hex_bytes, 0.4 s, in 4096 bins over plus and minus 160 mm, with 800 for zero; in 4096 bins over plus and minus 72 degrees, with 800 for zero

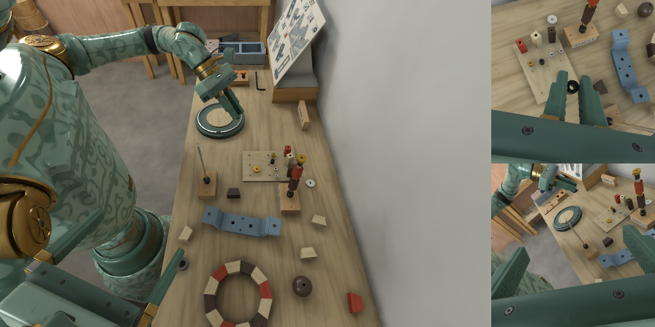R -147 313 103, 26 33 91, 89 28 -35, 110. L -25 448 505, 56 74 -38, -56 0 -83, 14. Base. Camera 705, 0 81 59, 100 0 0

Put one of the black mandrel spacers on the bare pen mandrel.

80080080080080080000064DB955DB7497F68C0EA0800800800
